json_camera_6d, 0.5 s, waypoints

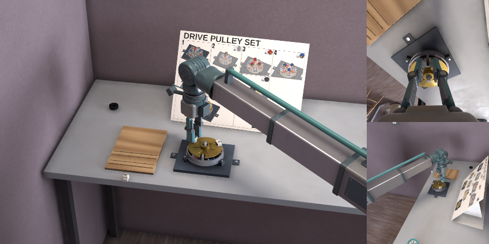R 32 38 1861, 0 81 58, 65 -44 62, 19. Base. Camera 1185, 0 -82 -58
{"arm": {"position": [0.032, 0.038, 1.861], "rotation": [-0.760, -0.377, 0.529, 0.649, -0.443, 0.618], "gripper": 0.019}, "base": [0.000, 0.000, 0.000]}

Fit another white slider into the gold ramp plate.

{"arm": {"position": [0.033, 0.044, 1.865], "rotation": [-0.760, -0.378, 0.528, 0.649, -0.443, 0.618], "gripper": 0.000}, "base": [0.000, 0.000, 0.001]}
